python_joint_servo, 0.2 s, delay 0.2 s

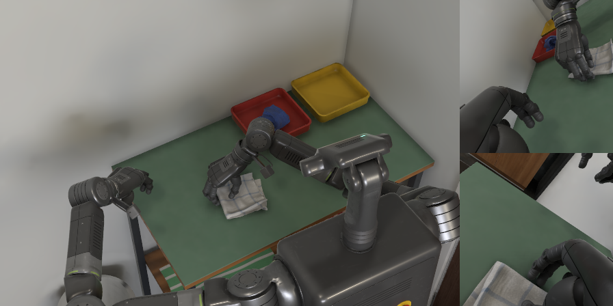R joints 53 5 -44 81 59 -82 -34, 494 66 17, -1 0 -100, 12 99 0, 26, tips 15 27 124, 23 69 125, 6 68 125, -10 40 65, -21 39 59. L joints 69 70 -60 97 111 -56 -40, 508 295 132, 12 -17 -98, -54 82 -21, 44, tips 15 -17 124, 24 -77 125, 6 -76 125, -10 -40 66, -22 -39 59. Torso joints 242. Base. Camera -581 574 1588, 58 -29 -76, -45 -89 -1
right.servo_j([0.930, 0.091, -0.763, 1.407, 1.033, -1.432, -0.595])
right.gripper.move(0.026)
right.move_thumb(0.015, 0.027, 0.124)
right.move_index(0.023, 0.069, 0.125)
right.move_middle(0.006, 0.068, 0.125)
right.move_ring(-0.010, 0.040, 0.065)
right.move_little(-0.021, 0.039, 0.059)
left.servo_j([1.210, 1.218, -1.050, 1.687, 1.933, -0.974, -0.702])
left.gripper.move(0.044)
left.move_thumb(0.015, -0.017, 0.124)
left.move_index(0.024, -0.077, 0.125)
left.move_middle(0.006, -0.076, 0.125)
left.move_ring(-0.010, -0.040, 0.066)
left.move_little(-0.022, -0.039, 0.059)
torso.move(0.242)
base.move(0.000, 0.000, 0.000)

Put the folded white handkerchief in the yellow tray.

right.servo_j([0.924, 0.090, -0.764, 1.396, 1.030, -1.420, -0.607])
right.gripper.move(0.031)
right.move_thumb(0.015, 0.024, 0.124)
right.move_index(0.023, 0.069, 0.126)
right.move_middle(0.006, 0.070, 0.125)
right.move_ring(-0.010, 0.041, 0.066)
right.move_little(-0.021, 0.039, 0.060)
left.servo_j([1.210, 1.216, -1.050, 1.684, 1.933, -0.975, -0.702])
left.gripper.move(0.045)
left.move_index(0.024, -0.076, 0.125)
left.move_middle(0.006, -0.077, 0.125)
left.move_ring(-0.010, -0.041, 0.066)
left.move_little(-0.021, -0.039, 0.060)
